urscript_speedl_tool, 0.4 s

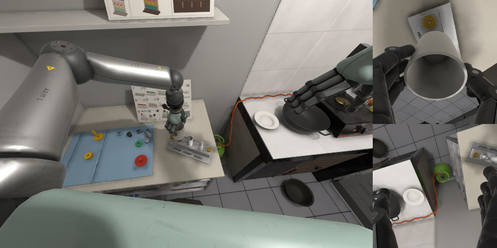R 377 242 243, 0 100 0, -99 0 10, 126, tips 0 -75 145, 23 74 147, 0 74 147, -23 74 147. L -50 576 405, 0 100 0, 69 0 72, 70, tips 0 45 145, 23 -36 146, 0 -42 147, -23 -38 147. Base. Camera 1602, 0 80 60, 100 0 0

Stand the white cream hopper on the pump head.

speedl(in_tool([0.000, 0.000, 0.000, 0.00, 0.00, 0.00]), a=5) # right
rq_move(0) # right
set_thumb([0.000, 0.000, 0.000]) # right
set_index([0.000, 0.000, 0.000]) # right
set_middle([0.000, 0.000, 0.000]) # right
set_ring([0.000, 0.000, 0.000]) # right
speedl(in_tool([-0.003, 0.001, 0.016, 0.00, 0.00, 0.00]), a=5) # left
rq_move(144) # left
set_thumb([0.000, 0.000, 0.000]) # left
set_index([0.000, 0.000, 0.000]) # left
set_middle([0.000, 0.000, 0.000]) # left
set_ring([0.000, 0.000, 0.000]) # left
set_base([0.000, 0.000, 0.000])
